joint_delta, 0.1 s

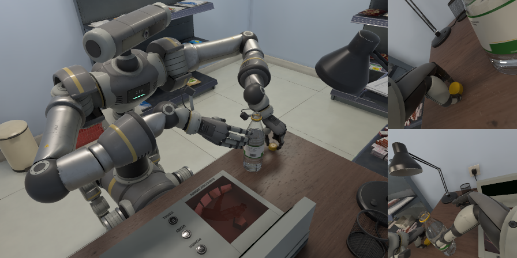R joints 113 35 -81 127 -144 51 -48, 598 102 206, 2 88 -47, 100 -2 0, 81, tips 13 -10 103, 18 87 105, 3 89 105, -10 90 102, -24 88 86. L joints 137 78 -124 128 -134 61 -105, 595 314 18, 0 0 -100, -98 -19 0, 15, tips 12 -20 104, 12 -57 105, 6 -37 53, -9 -36 47, -18 -35 43. Torso joints 149. Camera 1021 -383 661, -64 51 -58, 65 76 -6

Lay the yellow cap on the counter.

Rt500500500i500502499m500499500r500500500l500500500 L490497497497488493510485t502477492i504523492m500500501r500500500l500500500
